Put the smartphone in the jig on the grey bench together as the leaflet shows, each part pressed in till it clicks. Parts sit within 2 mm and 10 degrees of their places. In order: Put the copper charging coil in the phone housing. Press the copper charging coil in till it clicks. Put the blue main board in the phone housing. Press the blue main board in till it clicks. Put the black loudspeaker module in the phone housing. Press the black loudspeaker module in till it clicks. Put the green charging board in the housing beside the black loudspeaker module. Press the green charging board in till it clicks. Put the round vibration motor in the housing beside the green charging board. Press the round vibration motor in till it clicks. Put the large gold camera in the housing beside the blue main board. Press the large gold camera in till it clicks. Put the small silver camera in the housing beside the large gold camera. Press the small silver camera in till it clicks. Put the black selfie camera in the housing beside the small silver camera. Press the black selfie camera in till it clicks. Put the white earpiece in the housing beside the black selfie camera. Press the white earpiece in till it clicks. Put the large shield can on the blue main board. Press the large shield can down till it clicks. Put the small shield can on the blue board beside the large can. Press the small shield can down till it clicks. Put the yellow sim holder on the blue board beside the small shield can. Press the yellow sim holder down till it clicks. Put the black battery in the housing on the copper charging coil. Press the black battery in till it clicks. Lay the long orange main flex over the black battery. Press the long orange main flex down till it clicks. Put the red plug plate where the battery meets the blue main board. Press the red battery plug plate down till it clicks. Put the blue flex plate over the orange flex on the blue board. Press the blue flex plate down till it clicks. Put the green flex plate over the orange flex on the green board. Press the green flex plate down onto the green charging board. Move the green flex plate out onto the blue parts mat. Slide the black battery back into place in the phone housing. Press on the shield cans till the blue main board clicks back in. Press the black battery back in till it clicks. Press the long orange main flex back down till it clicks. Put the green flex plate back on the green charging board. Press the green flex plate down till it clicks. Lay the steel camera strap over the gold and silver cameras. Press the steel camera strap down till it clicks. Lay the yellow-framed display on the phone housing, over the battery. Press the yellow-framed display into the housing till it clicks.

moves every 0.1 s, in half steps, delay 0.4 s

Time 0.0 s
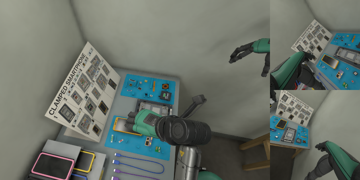C557 R609610343499600500422499563096t515488623i521606624m504606625r487607622l472604602e691619321 L512629290500600499578499438096t515512623i521394624m504394625r487393622l472396602e522618199

hold
R502494499 L502494499
R503482497e497490503 L502480499e506500508
R503466497501500502500e496478501 L503464497501500502500e512494511
R505454496e496464501 L503452497e516482510
R505446496e491460502 L502448496e518474513
R502446499e490458500 L502448499e519470511
R498462501e496466498 L500464500e515474506
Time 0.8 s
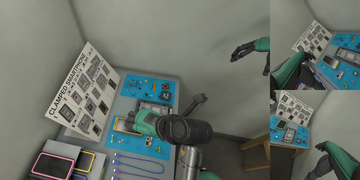C557 R609608343499600500422499563096t515488623i521606624m504606625r487607622l472604602e691618321 L512625290500600499578499438096t515512623i521394624m504394625r487393622l472396602e522618200

R498466501e497468500 L498468501e514474504
R500462500e497466500 L498462501e515470503
R500460500e499462498 L502460499e515466503
R500458500e497460497 L502458499e515464503
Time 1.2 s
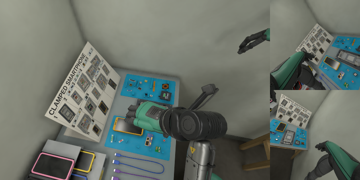C557 R610597342498600501422498563096t515488623i521606624m504606625r487607622l472604602e689610321 L513614290500600500578500438096t515512623i521394624m504394625r487393622l472396602e526612202

R500460500e496462498 L499462498e514466504
R498464501e496466498 L497466500e514470504
R498462501e493466501 L498464501e515468506
R498460501e490464500 L500460503e518466509
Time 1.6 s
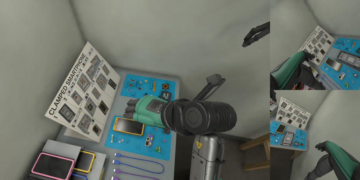C557 R609589343498600500422499563096t515488623i521606624m504606625r487607622l472604602e688603321 L513606290500600500578500437096t515512623i521394624m504394625r487393622l472396602e529605203

R498466501e494466499 L498466501e516472507
R498478501502500499500e494476499 L498480501499500498500e513486507
R497492500500500497500e491494502 Le509498508
Re490506503 L498504501
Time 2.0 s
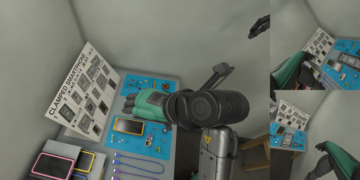C557 R609580343498600500422499562096t515488623i521606624m504606625r487607622l472604602e687595321 L513598290500600500578500438096t515512623i521394624m504394625r487393622l472396602e533598204

L498500501
hold
hold
hold
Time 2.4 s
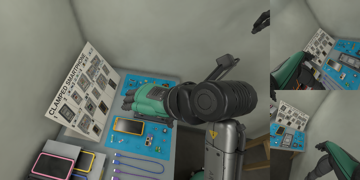C557 R609577343500600500422499563096t515488623i521606624m504606625r487607622l472604602e686590321 L513595290501600499578499437096t515512623i521394624m504394625r487393622l472396602e535595206

B503499503
B509497508
B515495513
B521493518
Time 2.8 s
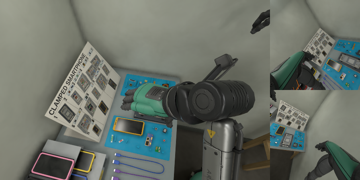C557 R609577343500600500422500563096t515488623i521606624m504606625r487607622l472604602e685591321 L512595290500600499578499437096t515512623i521394624m504394625r487393622l472396602e535595206

B527491523
B532490528
B535489531
B537488533
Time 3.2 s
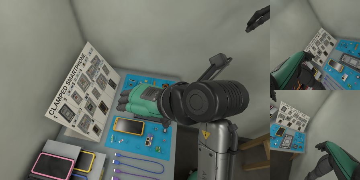C557 R603576346499600501420499560096t515488623i521606624m504606625r487607622l472604602e681591325 L508594290500600499580499440096t515512623i521394624m504394625r487393622l472396602e534595207

B538488534
B539488535
B539488535
B537488533
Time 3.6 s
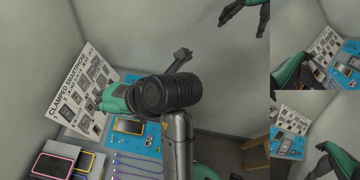C557 R582577355500600500416499553096t515488623i521606624m504606625r487607622l472604602e663591339 L493595292500600499585499447096t515512623i521394624m504394625r487393622l472396602e526595210

B534489530
B531490527
B526492524
B521493519
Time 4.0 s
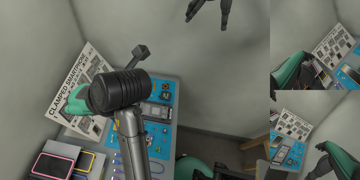C557 R557577363500600500410500544096t515488623i521606624m504606625r487607622l472604602e639591356 L474595291501600499590499456096t515512623i521394624m504394625r487393622l472396602e516595213

B515495513
B509497508
hold
hold
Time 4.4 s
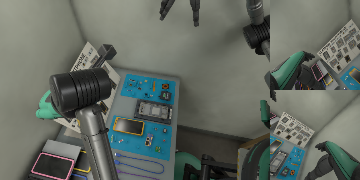C557 R537577368500600500407500537096t515488623i521606624m504606625r487607622l472604602e619591367 L460595289501600499593499463096t515512623i521394624m504394625r487393622l472396602e508595214

hold
hold
hold
hold
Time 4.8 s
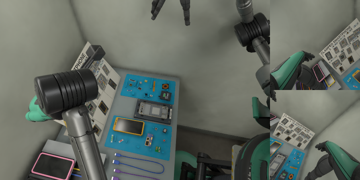C557 R532577368500600500407500536096t515488623i521606624m504606625r487607622l472604602e612591370 L457595288501600499593499464096t515512623i521394624m504394625r487393622l472396602e505595215

hold
hold
hold
E495504
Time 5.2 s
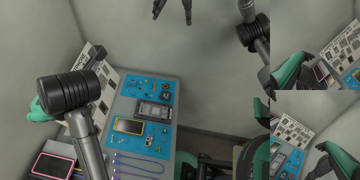C557 R533577368500600500407499536096t515488623i521606624m504606625r487607622l472604602e612591370 L457595288501600499593499464096t515512623i521394624m504394625r487393622l472396602e505595215

E475517
E447534
E426548
E425548
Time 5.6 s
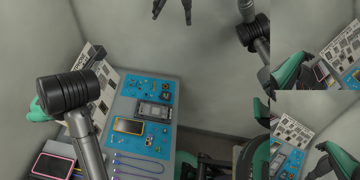C557 R533577368500600500407499536096t515488623i521606624m504606625r487607622l472604602e612591370 L457595288501600499593499464096t515512623i521394624m504394625r487393622l472396602e505595215

E446535
hold
hold
hold
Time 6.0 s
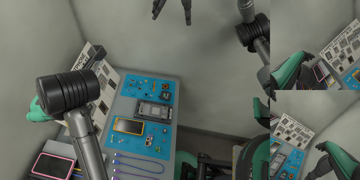C557 R533577368500600500407499536096t515488623i521606624m504606625r487607622l472604602e612591370 L457595288501600499593499464096t515512623i521394624m504394625r487393622l472396602e505595215

hold
hold
hold
hold
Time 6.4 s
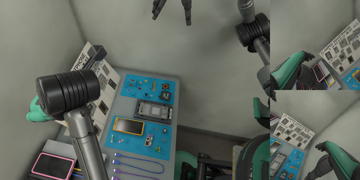C557 R533577368500600500407499536096t515488623i521606624m504606625r487607622l472604602e612591370 L457595288501600499593499464096t515512623i521394624m504394625r487393622l472396602e505595215

Ri499500500m500495500r500499500
Ri497500500m500471496r500482501l500495503
Ri495500500m501447477r501452490l503467506
Ri495500500m502448460r502438461l507440489
Rm502469456r502456449l507443460
Rm501489471l502471455
Rr501498481
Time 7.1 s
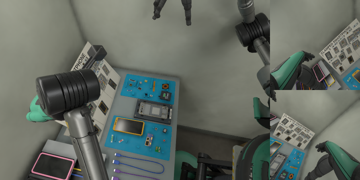C557 R533577368500600500407499536093t515488623i519606624m504587624r488595623l472601604e612591370 L457595288501600499593499464096t515512623i521394624m504394625r487393622l472396602e505595215

Rl500501489
Rr500500495l501500495
hold
hold
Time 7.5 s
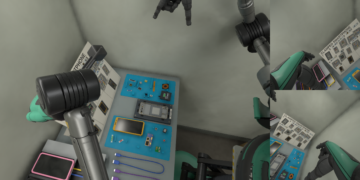C557 R533577368500600500407499536072t515488623i515605624m506544576r490540572l478538567e612591370 L457595288501600499593499464096t515512623i521394624m504394625r487393622l472396602e505595215

hold
hold
hold
hold
hold
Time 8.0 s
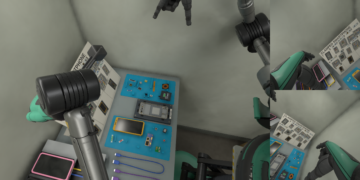C557 R533577368500600500407499536072t515488623i515605624m506543574r490540566l479539559e612591370 L457595288501600499593499464096t515512623i521394624m504394625r487393622l472396602e505595215

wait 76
Re485514498
Re469522498
Re463528498
Re465526496
Re461526495
hold
hold
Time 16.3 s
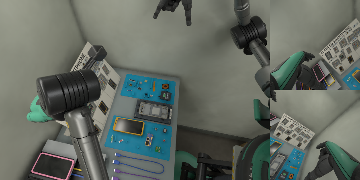C557 R533576368499600500407499536072t515488623i515605624m506543574r490540566l479539559e609593370 L457595288501600499593499464096t515512623i521394624m504394625r487393622l472396602e505595215

hold
hold
hold
R503516500500512500500t500501500i500496501e518500503
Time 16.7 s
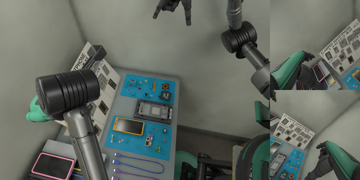C557 R533577368500600500407500536072t515488623i515605624m506543574r490540566l479539559e603598369 L457595288501600499593499464096t515512623i521394624m504394625r487393622l472396602e505595215

R505536503499526499500t500506502i500488502e542500505
R510562505497542497500t500512501i500483497e570494507
R514580507497552497500t500514501i500486495e582492505
R517590507496556498500t500511498i500489488e569496500
R515590508496554498500t500509493i501489486e551502497
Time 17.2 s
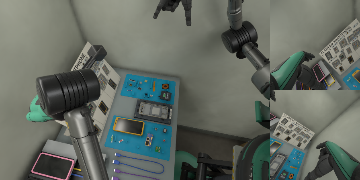C557 R533578368500600500408500538071t515488623i515604624m506543574r490540566l479539559e604598370 L457595288501600499593499464096t515512623i521394624m504394625r487393622l472396602e505595215

R514592507496552498500t500511486i501491489e540504497
R512592505496550498500t500510484i500497494e531504496
R514590507497546500500t500508492i499502500
R515588508497542500500t500508498i501493497m500500498r500500499l500500499
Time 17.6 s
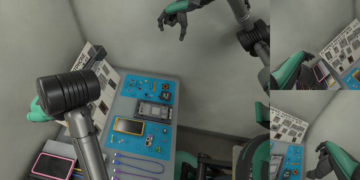C557 R535594369501600498427502568046t515503624i515585619m506543574r490540566l479539559e619597370 L457595288501600499593499464096t515512623i521394624m504394625r487393622l472396602e505595215

R514590507497540500500t500501498i500499499m501500500r500500501l501500500
R514590507497538500500t500503497i500497498r501500500
R514590507497534500500t501512494i501490497m500500498r500501498l500500498
R514590507497530500500t501499499i500502501m499500500r500501500l500500501
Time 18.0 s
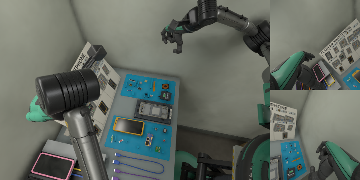C557 R538613371500600494456505590030t516515609i516577608m506543574r490540566l479539559e626597370 L457595288501600499593499464096t515512623i521394624m504394625r487393622l472396602e505595215

R514590507497528500500t500496500m500500501r500500501l500500501
R515590508499526501500
R514590507500524500500
R514590507500520500500
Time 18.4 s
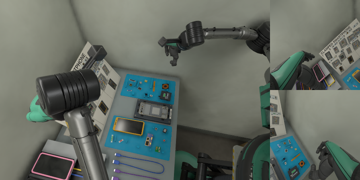C557 R541633372499600492482508598021t516522606i517571606m507543574r490540565l479539559e629599369 L457595288501600499593499464096t515512623i521394624m504394625r487393622l472396602e505595215

R514590507499516501500
R512590508499514501500
R514590507500512500500
R515588508500510500500
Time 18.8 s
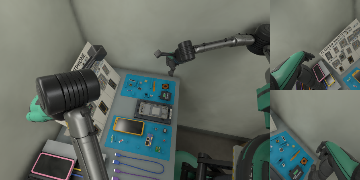C557 R544653374497599490502510600027t516518606i516576608m507543574r490540566l479539560e630601369 L457595288501600499593499464096t515512623i521394624m504394625r487393622l472396602e505595215

R514580507
R510568505
R507544505
R504524502
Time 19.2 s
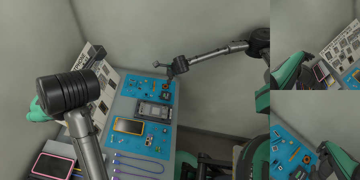C557 R547672375495599490512511599027t516518606i516576608m507543575r490540566l479539560e629605369 L457595288501600499593499464096t515512623i521394624m504394625r487393622l472396602e505595215

R503508500500502500500
hold
hold
hold
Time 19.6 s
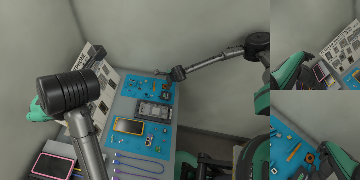C557 R549687377495599490515511598027t516518606i516576608m507543575r490540566l479539560e628609368 L457595288501600499593499464096t515512623i521394624m504394625r487393622l472396602e505595215

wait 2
R499500499
hold
Re507516496
R499498501e510526494
Re509528492
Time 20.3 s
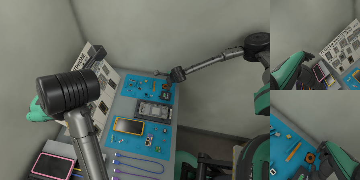C557 R549688377495599490516511598027t516518606i516576608m507543575r490540566l479539560e628609368 L457595288501600499593499464096t515512623i521394624m504394625r487393622l472396602e505595215

R499498499501498501500e512530489
Re512536487
Re511546482
Re510554478
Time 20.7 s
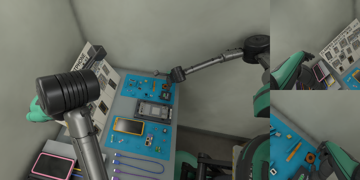C557 R549688377495599490516511598027t516518606i516576608m507543575r490540566l479539560e629612367 L457595288501600499593499464096t515512623i521394624m504394625r487393622l472396602e505595215

Re510560472
Re509568465
Re505574458
R500500500e502576451
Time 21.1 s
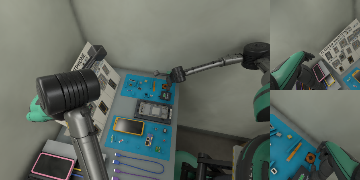C557 R549688376495599490515511598027t516518606i516576608m507543575r490540566l479539560e632620365 L457595288501600499593499464096t515512623i521394624m504394625r487393622l472396602e505595215

Re495574446
Re491572441
Re485570438
Re480566435
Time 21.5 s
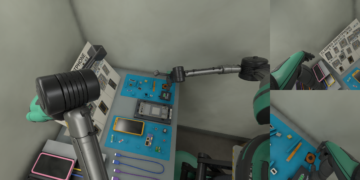C557 R549688377495599490515511598027t516518606i516576608m507543575r490540566l479539560e634634358 L457595288501600499593499464096t515512623i521394624m504394625r487393622l472396602e505595215

Re474560432
R501500499e477544443
Re486522469
hold
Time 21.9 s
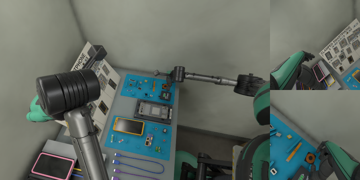C557 R549688377495599490515511598027t516518606i516576608m507543575r490540566l479539560e633649345 L457595288501600499593499464096t515512623i521394624m504394625r487393622l472396602e505595215

hold
R498520504500500500500
R498538507499498499500
R500536503
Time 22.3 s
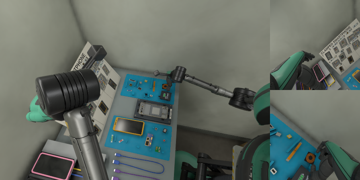C557 R549688377495599490515511598027t516518606i516576608m507543575r490540566l479539560e629658334 L457595288501600499593499464096t515512623i521394624m504394625r487393622l472396602e505595215

R501522501t501502500i500497500
R500510500t501504500i500495500
Rt501504500
R500502500t501504500i501495500
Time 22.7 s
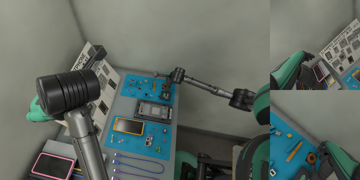C557 R549692377495599490514511598027t516518606i516576608m507543575r490540566l479539560e629659334 L457595288501600499593499464096t515512623i521394624m504394625r487393622l472396602e505595215

Ri501495500
Rt500501500i500499499m500500499r500500499
Rt500503499i500497498m500500497r500500497l500500498
hold
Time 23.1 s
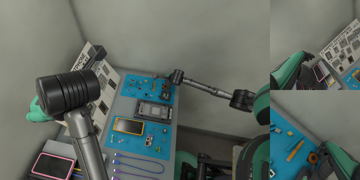C557 R549695377495599489514511598023t516520606i517572608m507543575r490540566l479539560e629659333 L457595288501600499593499464096t515512623i521394624m504394625r487393622l472396602e505595215

Rt500504499i500496499m500500497r500500497l501500497
R501496501m500500497r500500497
R501488501m500500497l501500497
R500480500m500500497r499500497
R499472499t500503499i500495499m500500497l500500498
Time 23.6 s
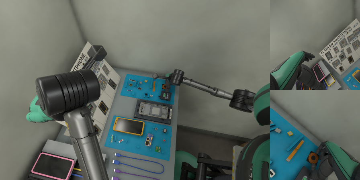C557 R549695377495599489514511598021t516521606i517571607m507543572r491540564l479539558e629659333 L457595288501600499593499464096t515512623i521394624m504394625r487393622l472396602e505595215

R496468490501490501500
R490466480501478504500t500503499i501495499m500500497r500501498l500501498
R484474466502464506500
R477480453504452507500e535486506
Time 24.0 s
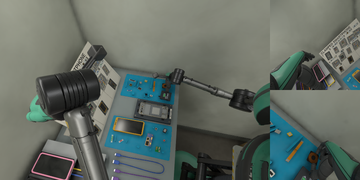C557 R549693377495599489514511598020t516522606i517570607m507543569r490540561l479539555e629659333 L457595288501600499593499464096t515512623i521394624m504394625r487393622l472396602e505595215

R476490449502446509500e541482507
R475496447502444509500m500501500r500501499l500501499
R476500449499446508500
R476500449499446508500
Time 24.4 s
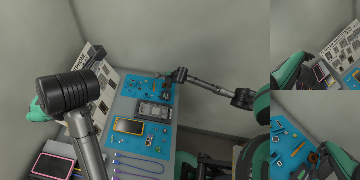C557 R547686373494599490499510600019t517522606i517570608m507543565r490541558l479540553e631658334 L457595288501600499593499464096t515512623i521394624m504394625r487393622l472396602e505595215

R476500449498446510500
R475500447498446510500t500503500i500497500r500501500
R473500449496446511500t501501501i500499501m500499510r500499509l501498508
R475502450495446510500t501504501i500497501
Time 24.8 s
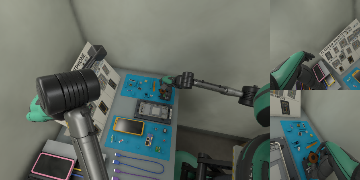C557 R542685362493599489460507591019t517523606i517569608m507544565r490541557l478541552e639654335 L457595288501600499593499464096t515512623i521394624m504394625r487393622l472396602e505595215

R476504452494446508500t500504501i500496501
R484504466497464505500t500504500 L500500500
Rt500504500i500495500
R499500499499498501500t500503500i500495500
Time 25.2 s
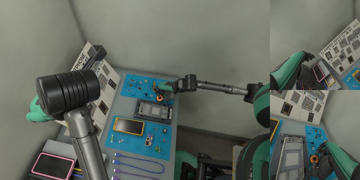C557 R536685351491599486427503569013t517526606i518564607m507544567r490541559l479540554e643651337 L457595288501600499593499464096t515512623i521394624m504394625r487393622l472396602e505595215

Rt500503500i500495500
Rt500503500i500495500
Rt501503500i501495500
Rt500503500
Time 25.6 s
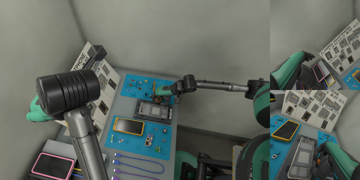C557 R533685344491598481412501548006t517531607i518560608m507543574r490541566l479539560e644648341 L457595288501600499593499464096t515512623i521394624m504394625r487393622l472396602e505595215

Rt500504500i500497500
R505498514507500496500t500497500i499509500
R510500547522500491500t500490501i498515500
R514500565528500489500t499485500i498520499
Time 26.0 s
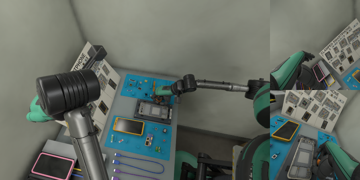C557 R533685344491598481412501547000t517535607i519554608m507543574r490541566l479539560e644648341 L457595288501600499593499464096t515512623i521394624m504394625r487393622l472396602e505595215

R512500556523502490500t499484501i498518499
R508500533516502494500t498488501
R503500513t498494500
Rt499498499
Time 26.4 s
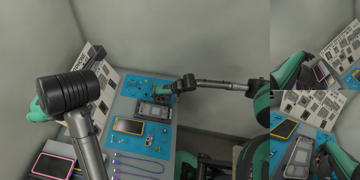C557 R534686349494599488412500548004t517533607i518560608m507543575r490541566l479539560e644647342 L457595288501600499593499464096t515512623i521394624m504394625r487393622l472396602e505595215

R500498500
Rt501500499
hold
hold
